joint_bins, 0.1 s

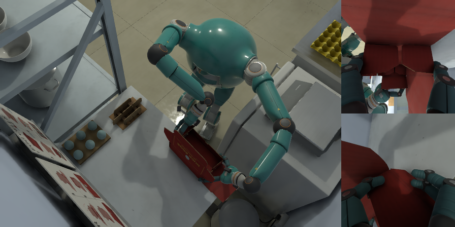R joints 151 25 -102 99 -108 88 97, 560 58 74, 74 -22 -63, -67 -25 -70, 52, tips 0 -36 132, 12 34 133, -12 33 133. L joints 114 77 -87 60 -28 87 -9, 594 282 42, -12 -73 -67, 98 -20 6, 126, tips 0 81 142, 12 -74 146, -12 -78 144. Torso joints 329. Base. Camera 1053 287 1376, -40 -21 -89, -53 84 4

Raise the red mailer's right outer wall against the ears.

128 125 126 123 129 124 100 106 128 128 128 128 128 128 128 129 128 128 128 128 128 128 128 128 251 128 127 128 128 128 128 128 128 128 128 128 128 128
